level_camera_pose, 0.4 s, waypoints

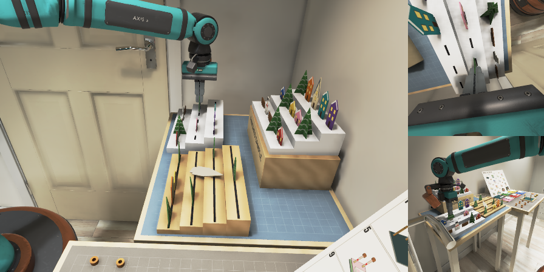R -7 373 848, 0 100 0, -100 0 6, 1. Camera 475, 1 53 85, 100 -2 0
R498593462500600500400500506001

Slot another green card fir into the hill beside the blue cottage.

R498596462500600500400500506000
